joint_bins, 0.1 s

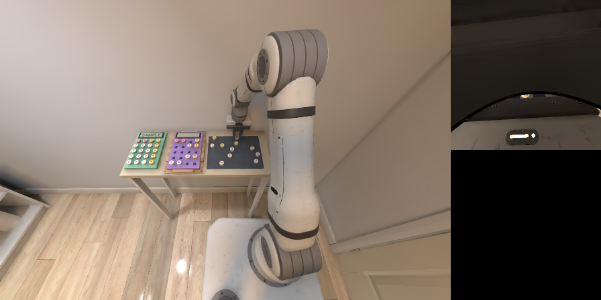R joints -12 31 107 0 41 10, 564 111 22, 1 0 -100, 3 -100 0, 19. Torso joints 404. Camera -1 153 628, 61 2 -79, 3 -100 0

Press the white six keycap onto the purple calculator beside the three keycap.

128 128 128 128 128 128 21 128
